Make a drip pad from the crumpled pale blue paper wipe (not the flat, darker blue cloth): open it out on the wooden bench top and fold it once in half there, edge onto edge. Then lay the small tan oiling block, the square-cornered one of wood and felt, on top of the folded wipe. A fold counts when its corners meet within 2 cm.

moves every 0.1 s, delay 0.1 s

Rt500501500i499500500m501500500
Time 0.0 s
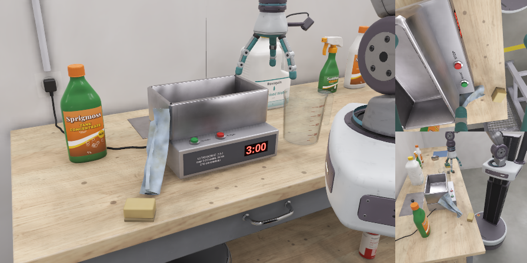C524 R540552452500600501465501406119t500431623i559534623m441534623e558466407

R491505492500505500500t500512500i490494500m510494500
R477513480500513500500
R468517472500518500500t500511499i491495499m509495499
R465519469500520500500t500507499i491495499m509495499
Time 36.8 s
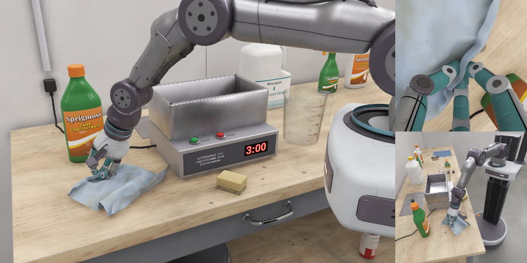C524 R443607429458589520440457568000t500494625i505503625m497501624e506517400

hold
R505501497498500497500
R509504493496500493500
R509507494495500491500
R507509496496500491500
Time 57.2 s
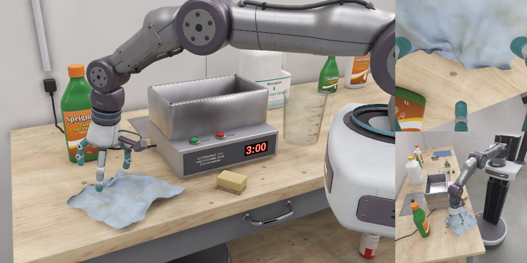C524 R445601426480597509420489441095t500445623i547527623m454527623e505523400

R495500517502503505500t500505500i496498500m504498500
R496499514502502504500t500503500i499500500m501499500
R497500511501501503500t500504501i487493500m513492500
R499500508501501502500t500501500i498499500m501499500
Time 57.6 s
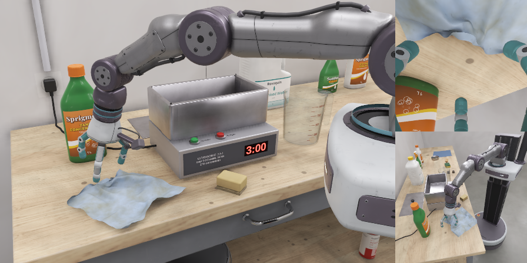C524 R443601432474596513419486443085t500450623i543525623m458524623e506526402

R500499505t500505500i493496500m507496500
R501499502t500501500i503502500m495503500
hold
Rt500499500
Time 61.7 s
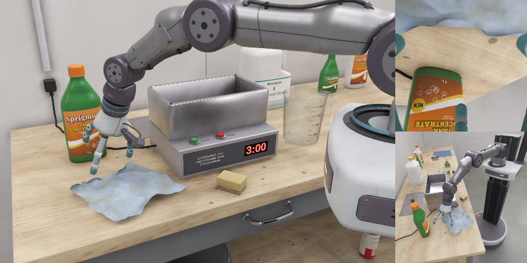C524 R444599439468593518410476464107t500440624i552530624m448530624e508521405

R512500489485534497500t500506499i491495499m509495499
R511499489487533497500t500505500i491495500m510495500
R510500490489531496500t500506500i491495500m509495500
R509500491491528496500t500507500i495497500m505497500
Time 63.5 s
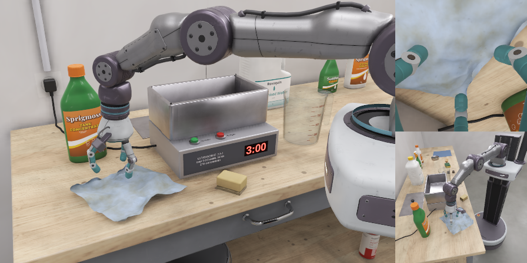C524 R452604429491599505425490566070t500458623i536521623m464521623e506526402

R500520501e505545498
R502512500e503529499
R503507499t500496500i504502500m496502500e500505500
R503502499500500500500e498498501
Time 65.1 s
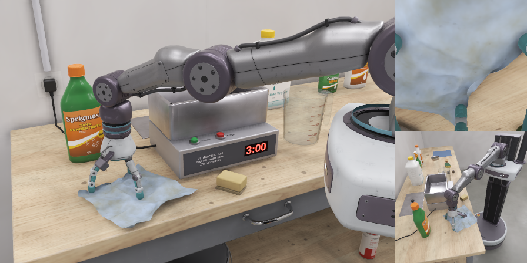C524 R455612427496600502425496566119t500433623i557533624m443533624e507542401

R502498500500500500500t500498500
R500489501500500501500
R500479501501500502500
R501474500501500503500t500501500
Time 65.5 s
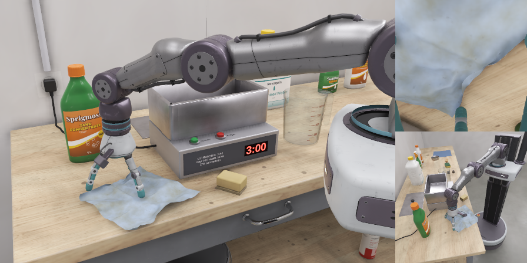C524 R454608427496600502425495566119t500430623i560535624m440535623e506532402

R503474499501500502500
R502484500t500501500
hold
R501499501
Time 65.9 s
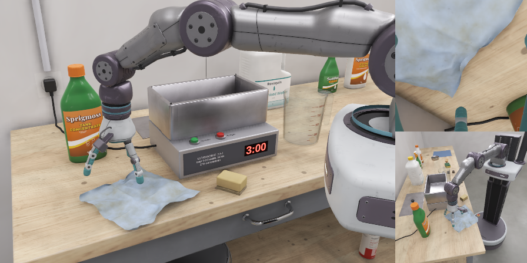C524 R455601427494600503425493566119t500431623i560535624m440535623e506522402

hold
R502499500
hold
hold
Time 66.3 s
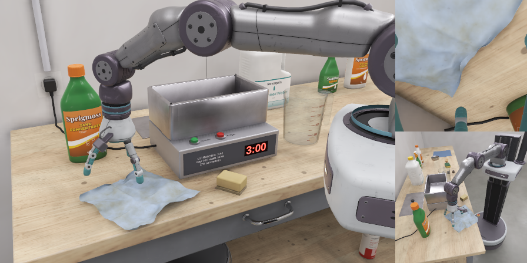C524 R455601426494600503425493566119t500431623i560535624m440535623e506522402

R500500502501500501500t500505500i494497500m505497500
R499501503501500502500t500512500i489494500m511494500
R498501503501500502500
R499501503501500502500t500509500i492495499m508495499
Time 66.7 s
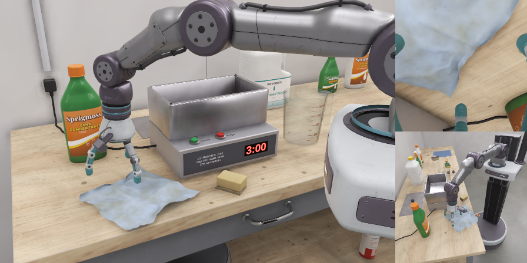C524 R454601427492600504425491566107t500439624i552530624m448530624e506522402

R499500503t500506499i492495499m509495499
R499500503501500501500t500506500i491495500m509495500
R499501502501500502500t500506500i490494500m510494500
R500501502t500507500i490494500m510494500
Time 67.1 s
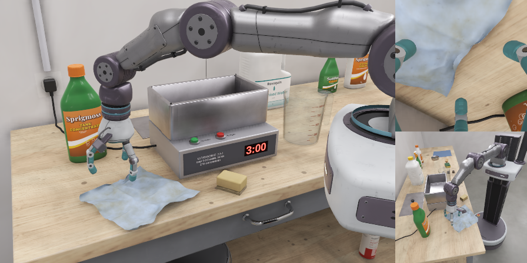C524 R453602428490599505426489566086t500448623i542524623m458524623e506523402

R500500502t500507500i490494500m510494500
R500500502500500501500t500508500i490494500m510494500
R500500501t500508500i490494500m510494500
R500500501500500501500t500508500i489494500m510494500
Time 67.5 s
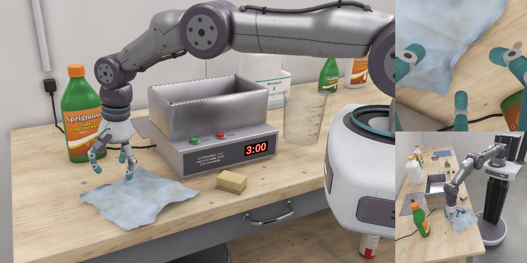C524 R452602429489599506426488566062t500457623i531518623m470518623e506523402

Rt500511500i495497500m505497500
R501500502500500501500t500512500i495497500m505497500
Rt500512500
R501500501500500501500t500507498i488493496m512493496
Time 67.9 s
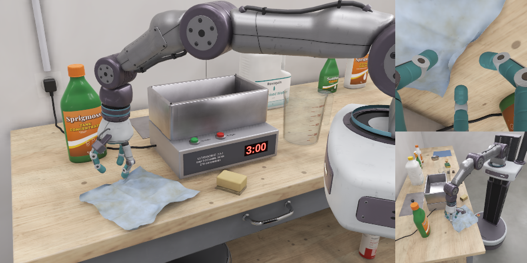C524 R452602429488599506426487566042t500470623i523513624m477513623e506524402

Rt500504500i499499500m501499500
hold
hold
R501499501
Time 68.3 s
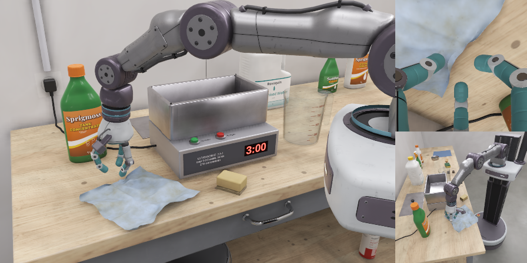C524 R452603429487599507426486566034t500475623i520512623m480512623e506523402

hold
hold
R497507502t500498500i502501500m498501500
R492515505
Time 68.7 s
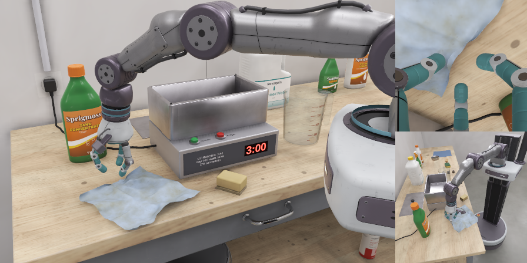C524 R451603430487599507426486566035t500475623i521512623m479512623e506524402

R495517503i502501500m498501500e504552498
R501515500e503531498
R503511499e501513499
R502507500t500503500i497498500m503499500e502507498
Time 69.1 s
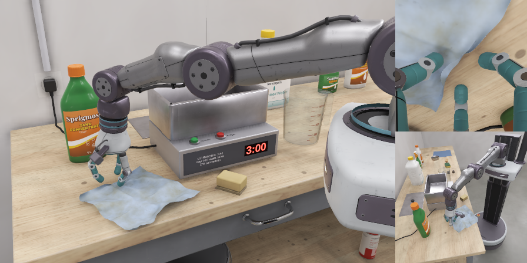C524 R450610430488599506426487566039t500474623i523513623m477513623e507541402

R503504499500500500500t500504499i495497499m504497499e500501500
R505501498499500499500t500502500i498499500m501499500e498494501
R506500497499500498500t500505500i495497500m505497500e497491501
R505500497499500498500t500507500
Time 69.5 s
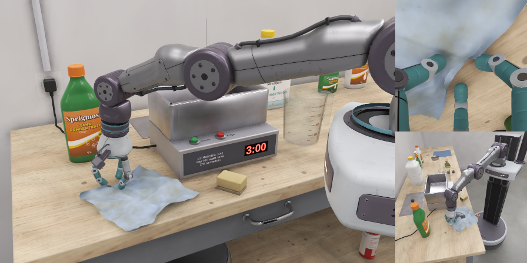C524 R451612429489599506426488566032t500478623i519511623m480512623e507540402

R505500497499500498500t500505500i495497500
R505500497499500498500t500505500i495497500m505497500
R505500497499500498500t500505500i495497500m505497500
R504500497499500498500i495497500m505497500
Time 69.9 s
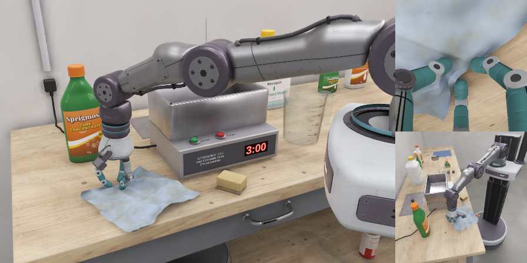C524 R452612428492600504425491566018t500485623i514508624m486508623e507539401

R503500498t500505500i495497500m505497500
Rt500505500i495497499m505497499
Rt500505500i495497499m505497499
Rt500505500i495497500m505497500
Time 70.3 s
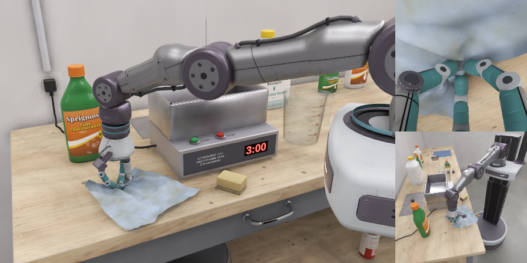C524 R453612427493600503425493566006t500491623i508505623m491505623e507541401

Rt500505500
Rt500505500i496497500m504498500
Rt500505500i495497500m505497500
Ri493496501m506496499
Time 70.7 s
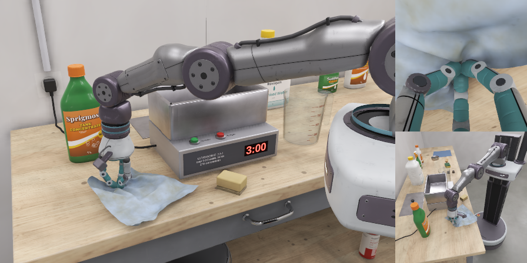C524 R453612427493600503425493566001t500493624i506503624m493504624e507540401

Rt500502499i492496501m508495501
Rt500508496i490494496m509495495
Rt500515492i483490487m518489487
Rt500520488i476486478m525485478
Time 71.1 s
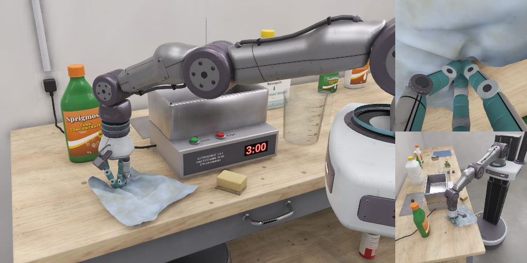C524 R453611427493600504425492566000t500495624i504502627m493504627e507540401

Rt500521487i475485476m527485477
Ri475486478
hold
Rm522487481
hold
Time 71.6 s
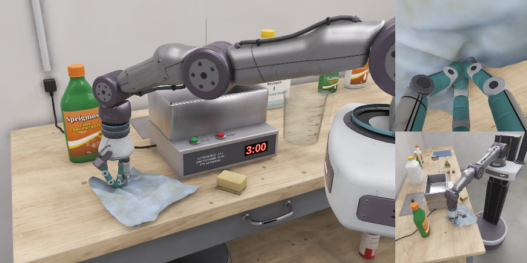C524 R453612427493600504425492566000t500496624i504502626m496502624e507540401

Rt500519488i476486480m522487482e501506501
R502502501t500511493i484491487m514492489e503515499
Rt500501497i497498494m503499496e503515499
R501502501t500487499i511506498m489506499e501500499
R501502501500500501500t500494499i505503498m495503499e497489502
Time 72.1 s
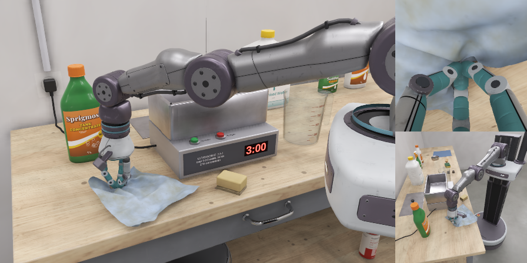C524 R453612427493600504425492566000t500495624i505503625m495503624e508544401

R500500502t500485500i515509499m487508500e500496500
Rt500490501i507504500m494504500e501505500
R500499501500500501500t500483501i513507500m488507500
R500499502t500488501i506503500m493504500
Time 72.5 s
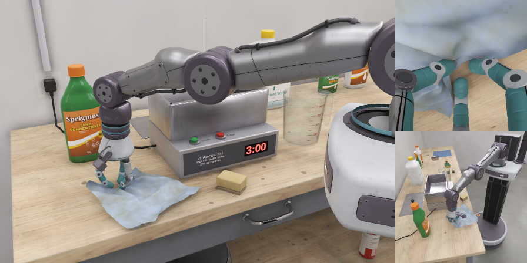C524 R452612428492600504425492566021t500484622i515509623m485509623e507543401

R500499502501500501500t500480500i511506500m488507500e499494501
R500499502t500483500e500492500
R500499501500500501500t500485500e500496499
hold
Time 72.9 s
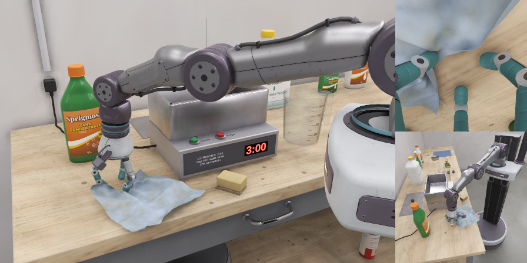C524 R452612428491600504426490566052t500463622i526515623m473515623e507541401

hold
Rt500500501
Rt500502501
Rt500504501
Rt500505501
R501501501t500506500
Rt500506500
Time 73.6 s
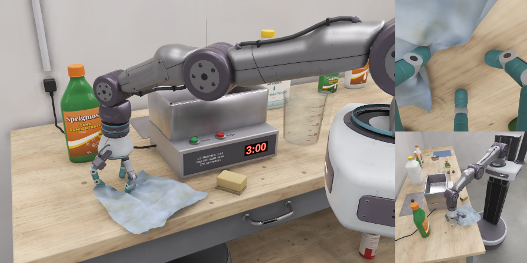C524 R452612428491600505426490566055t500462623i528516623m472516623e507541401

Rt500505500
Rt500504500
Rt500504500
hold
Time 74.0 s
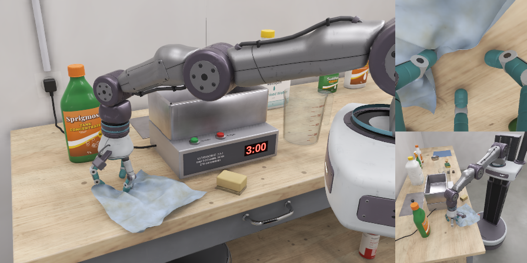C524 R452612428491600505426490566051t500469623i528516623m472516623e507541401

hold
hold
R499488502t500500501
R499474502
R500467501t500498500
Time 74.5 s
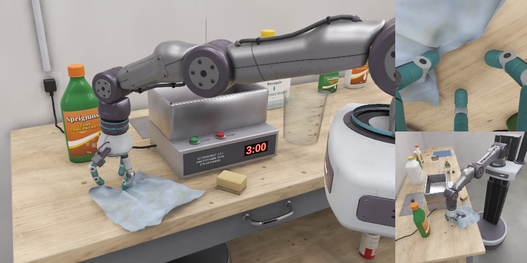C524 R451608429491599505426490566051t500469624i528516623m472516623e507540401

R502469500
R502481500
R502493500
hold
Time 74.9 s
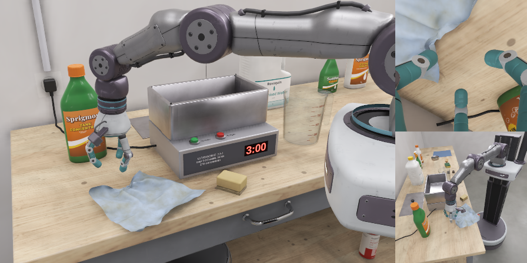C524 R451598429491599505426490566052t500467623i528516623m472516623e506525402

hold
R520503490497485491500t500494500i505503500m495503500
R535506480493472484500t500489500i509505500m491505500
R527503485494479489500i509505500
